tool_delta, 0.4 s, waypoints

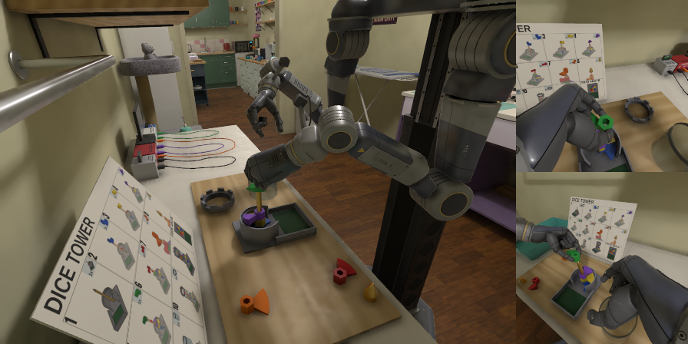R 27 261 775, 35 77 -54, -84 0 -54, 35, tips 15 12 124, 15 81 126, 6 43 74, -10 41 66, -21 39 60. L -11 314 583, -20 77 61, 95 0 32, 12, tips 15 -27 124, 16 -62 125, 7 -45 62, -11 -43 56, -22 -41 51. Base. Camera 502, -2 46 89, 100 4 0

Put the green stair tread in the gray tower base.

R500500500500500500501t500500500i500500500m500500500l500500500 L481498522501499499488t501486496i501513496m500500500r500500500l500500500 B500500500
